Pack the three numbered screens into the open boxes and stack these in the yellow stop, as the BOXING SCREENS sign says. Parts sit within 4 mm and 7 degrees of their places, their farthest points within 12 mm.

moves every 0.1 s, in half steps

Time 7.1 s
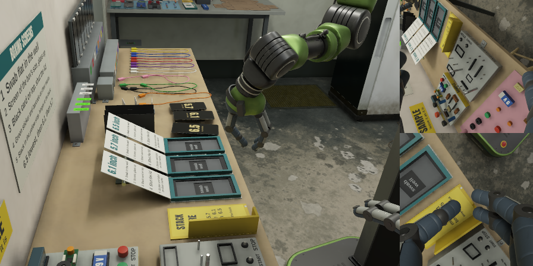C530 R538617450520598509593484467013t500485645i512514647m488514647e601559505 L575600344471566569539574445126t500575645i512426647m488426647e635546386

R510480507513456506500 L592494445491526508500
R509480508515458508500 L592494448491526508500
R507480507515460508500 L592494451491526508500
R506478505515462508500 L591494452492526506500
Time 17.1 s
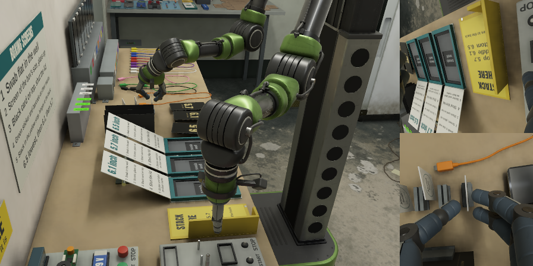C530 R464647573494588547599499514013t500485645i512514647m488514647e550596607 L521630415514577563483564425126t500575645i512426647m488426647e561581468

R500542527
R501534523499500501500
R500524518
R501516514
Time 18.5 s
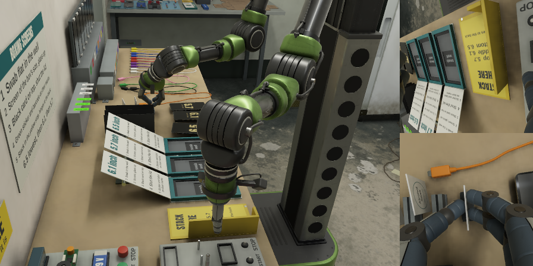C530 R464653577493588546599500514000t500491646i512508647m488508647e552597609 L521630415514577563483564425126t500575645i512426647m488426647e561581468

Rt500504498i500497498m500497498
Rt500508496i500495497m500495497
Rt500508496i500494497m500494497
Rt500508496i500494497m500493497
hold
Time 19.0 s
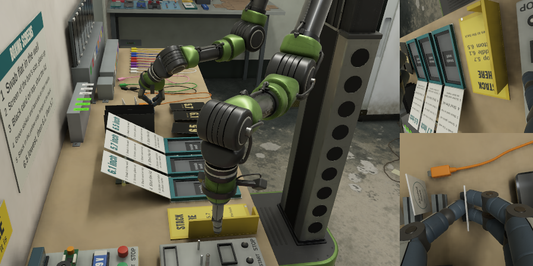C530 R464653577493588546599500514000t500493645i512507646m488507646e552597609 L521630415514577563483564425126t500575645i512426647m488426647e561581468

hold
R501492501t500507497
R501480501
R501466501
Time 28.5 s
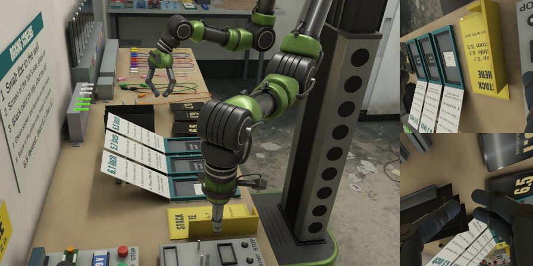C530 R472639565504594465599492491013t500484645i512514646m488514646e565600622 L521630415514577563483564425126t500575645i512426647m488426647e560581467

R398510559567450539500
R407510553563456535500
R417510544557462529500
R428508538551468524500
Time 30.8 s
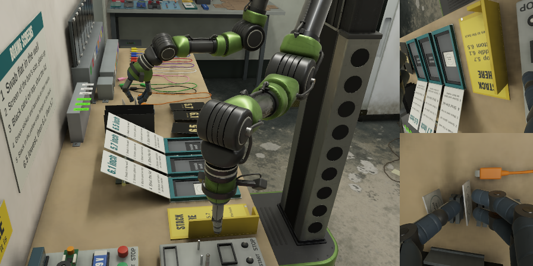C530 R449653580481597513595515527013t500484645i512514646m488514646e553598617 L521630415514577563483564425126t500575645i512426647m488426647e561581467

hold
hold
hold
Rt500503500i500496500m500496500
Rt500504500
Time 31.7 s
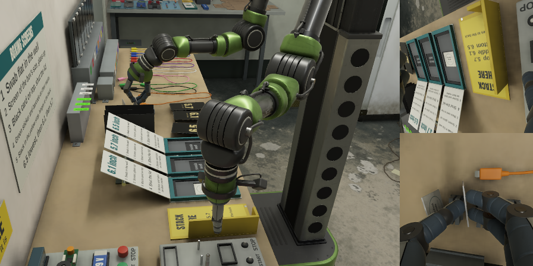C530 R449653580481597513595515527000t500490645i512507647m488508647e553598617 L521630415514577563483564425126t500575645i512426647m488426647e561581467

Rt500504500m500496500
Rt500502499i500498499m500498499
Rt500505497i500496497m500496497
Rt500508496i500494497m500494497
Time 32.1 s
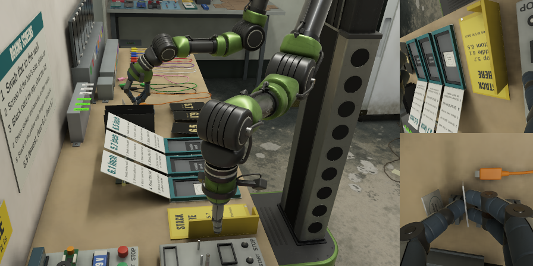C530 R449653580481597513595515527000t500491645i512506646m488507646e553598617 L521630415514577563483564425126t500575645i512426647m488426647e561581467

R500494503
R500484503
R501472501
R501458501
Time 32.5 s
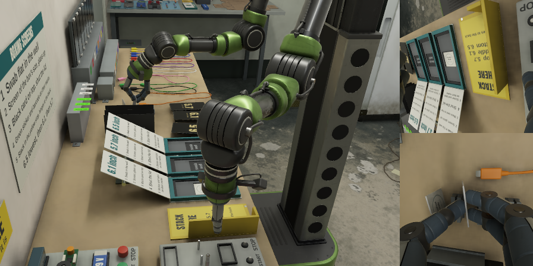C530 R449651580481597513595515527000t500492645i512506646m488507646e553598617 L521630415514577563483564425126t500575645i512426647m488426647e561581467

R504450501497502500500
R507444501487508496500
R513446501475516491500
R521450497465524485500
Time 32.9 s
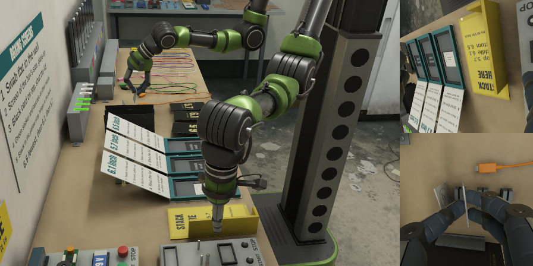C530 R450643580484598507597514521000t500492645i512506646m488507646e553598617 L521630415514577563483564425126t500575645i512426647m488426647e561581467

R528454493457530483500
R543464482449538479500
R558474471443544476500
R574484459440550471500
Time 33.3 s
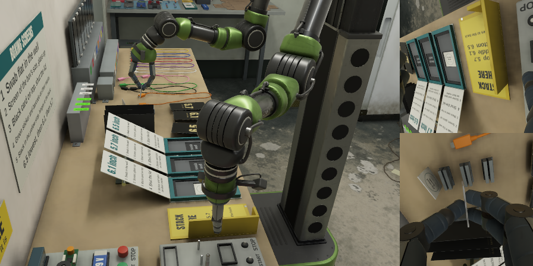C530 R457637576495598482600505498000t500492645i512506646m488507646e555599619 L521630415514577563483564425126t500575645i512426647m488426647e561581467

R585490450436556467500
R595494442434560463500
R600496439436566461500
R600498434437570460500
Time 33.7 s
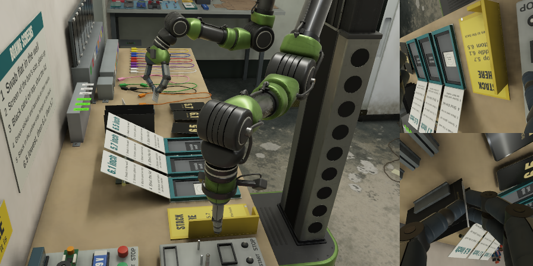C530 R472636566502586449592479468000t500492645i512506646m488507646e564600623 L521630415514577563483564425126t500575645i512426647m488426647e561581467

R597500431440572457500
R591504423442574454500
R585508417446576452500
R576512409449580452500
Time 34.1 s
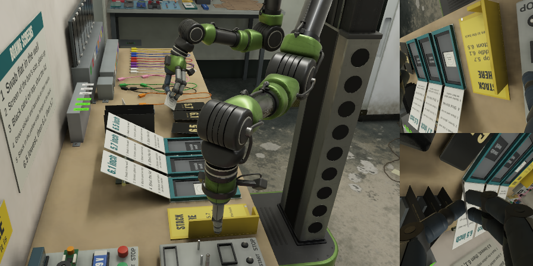C530 R486636553495567426565446447000t500492645i512506646m488507646e574601627 L521630415514577563483564425126t500575645i512426647m488426647e561581467

R568516403455582452500
R561520393459584450500
R552524385465586450500
R547526381469588451500
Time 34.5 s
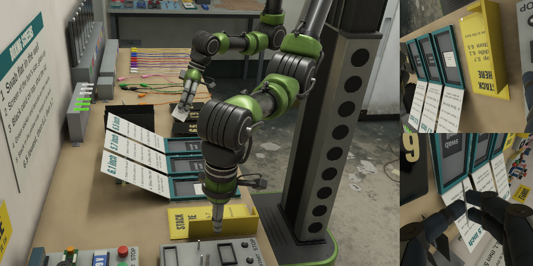C530 R496640536475554420519421441000t500492645i512506646m488507646e576601630 L521630415514577563483564425126t500575645i512426647m488426647e560581467

R544528379475590450500
R544526379479590452500
R544526379483590453500
R544524381489590455500
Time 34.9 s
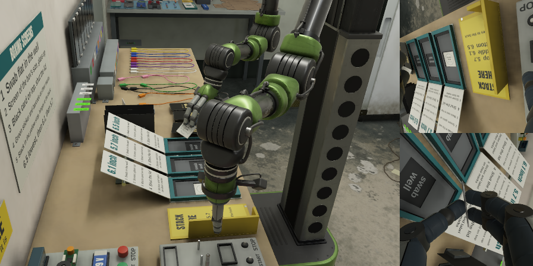C530 R502644516452555432471417453000t500492645i512506646m488507646e570601622 L521630415514577562483564425126t500575645i512426647m488426647e560581467

R542522384493586456500
R538520392498582460500
R536518400499574465500
R531514415501564472500
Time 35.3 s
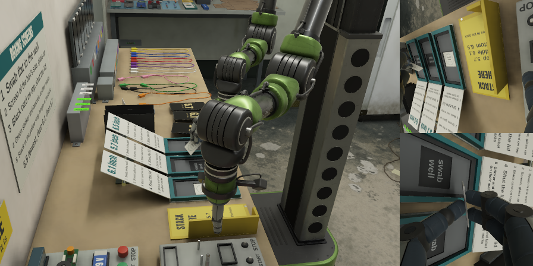C530 R508648499439566456438426475000t500492645i512506646m488507646e563597602 L521630415514577563483564425126t500575645i512426647m488426647e560581468

R526512429503554476500
R521508449502540483500
R514504467502528489500
R509500484501516493500
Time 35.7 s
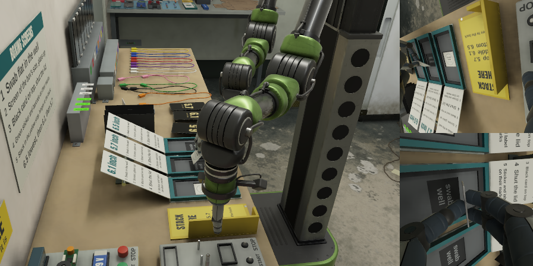C530 R511650491437572470428432488000t500492645i512506646m488507646e560592588 L521630415514577563483564425126t500575645i512426647m488426647e561581468

hold
hold
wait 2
R501500501
hold
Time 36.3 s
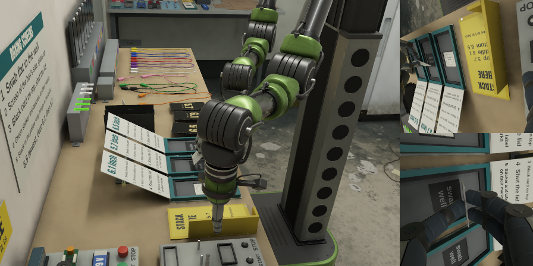C530 R511650490438573472426433490000t500492645i512506646m488507646e560591586 L521630415514577563483564425126t500575645i512426647m488426647e561581468

R500504500
R499510501
R494520500
R493528502499500501500
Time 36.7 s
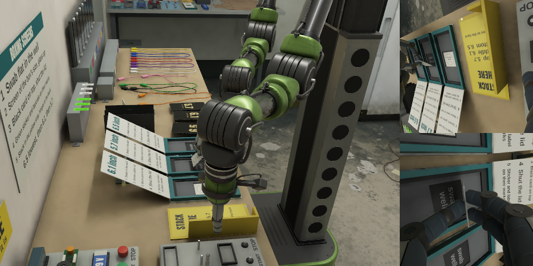C530 R511652490438573472426433490000t500492645i512506646m488507646e560590586 L521630415514577563483564425126t500575645i512426647m488426647e561581468

R494526500
R496520502
hold
hold
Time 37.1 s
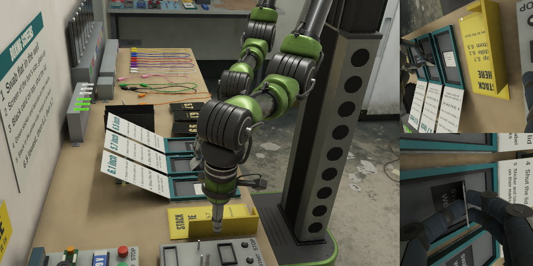C530 R510655490437573472426433491000t500492645i512506646m488507646e559590585 L521630415514577563483564425126t500575645i512426647m488426647e561581468

hold
hold
hold
Rt500505498i500495498m500495498
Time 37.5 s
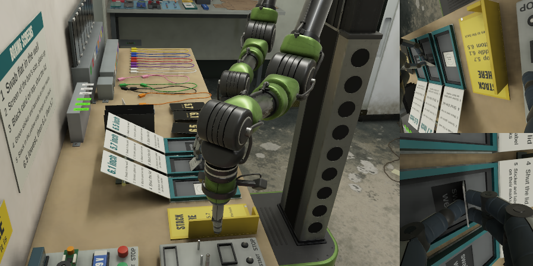C530 R510655490437573472426433491000t500492645i512506646m488507646e559590585 L521630415514577563483564425126t500575645i512426647m488426647e561581468

Rt500502499i500498499m500498499
Rt500499500i500501500m500501500
Rt500498500i500502500m500502500
Rt500497500i500504500m500503500
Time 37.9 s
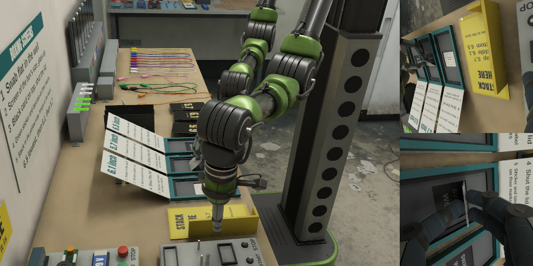C530 R510655490437573472426433491001t500490645i512508646m488508646e559590585 L521630415514577563483564425126t500575645i512426647m488426647e561581468

Rt500496500i500505500m500504500
Rt500496500i500506500m500506500
hold
Rt500498500
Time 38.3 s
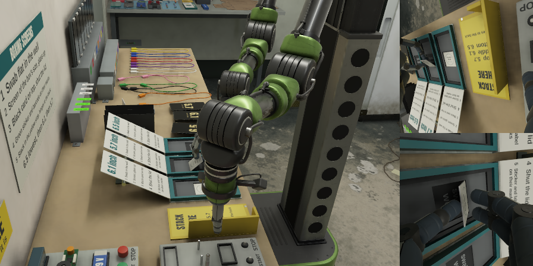C530 R510655490437573472426433491011t500486645i512514646m488514646e559590585 L521630415514577563483564425126t500575645i512426647m488426647e561581468

hold
hold
hold
hold
R503498503501502499500
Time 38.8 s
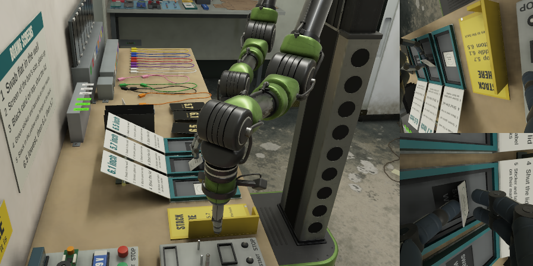C530 R510655490437573472426433491013t500485645i512514646m488514646e559590585 L521630415514577563483564425126t500575645i512426647m488426647e561581468

R506496503501502496500
R513496504501500490500
R519496503502500483500
R523492504503500479500
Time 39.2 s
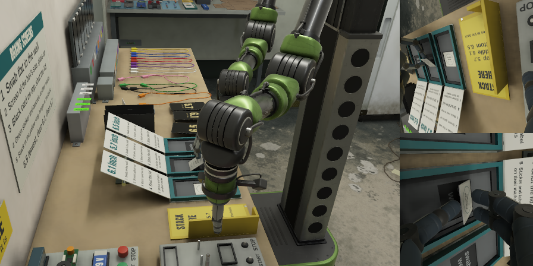C530 R512655490442577473422438490013t500485645i512514646m488514646e559590585 L521630415514577563483564425126t500575645i512426647m488426647e561581468

R523482504502500477500
R519464509502498480500
R511448515499492483500
R502450531496482496500
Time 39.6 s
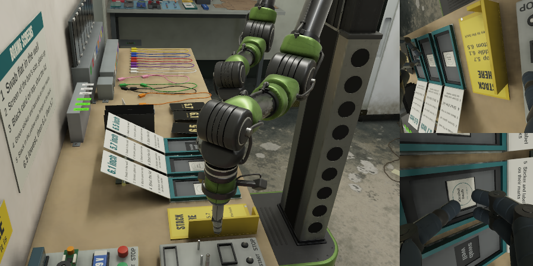C530 R514651491450582473417446489013t500485645i512514646m488514646e558590585 L521630415514577563483564425126t500575645i512426647m488426647e561581468

R493462547491470508500
R484476566485460519500
R477482579483450528500
R474484592482440538500
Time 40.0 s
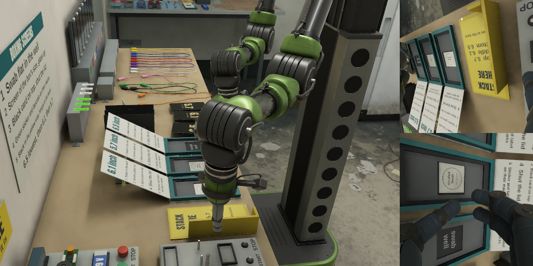C530 R511646501451575456426437475013t500485645i512514646m488515646e561595598 L521630415514577563483564425126t500575645i512426647m488426647e561581468

R469486604484432545500
R465484611487426550500
R463484617492422554500
R460482620498418560500
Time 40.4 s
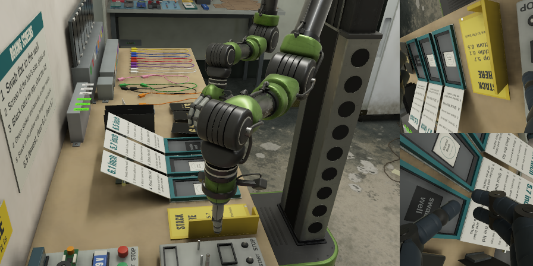C530 R505643517457558431460419457013t500485645i512514646m488515646e568600618 L521630415514577563483564425126t500575645i512426647m488426647e561581468

R460482623503416562500
R460480623509416565500
R460480620515418564500
R458482616522420565500
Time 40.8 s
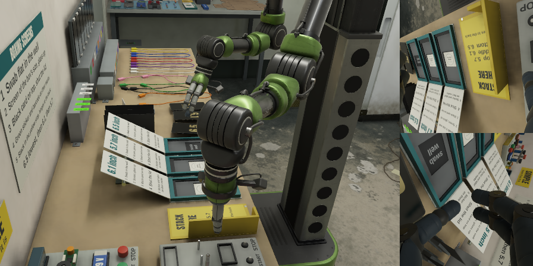C530 R498639536474549417511416447013t500485645i512514646m488515646e577601631 L521630415514577563483564425126t500575645i512426647m488426647e560581467

R454484609528422565500
R446486599535424566500
R437490591540426563500
R426494579546428563500
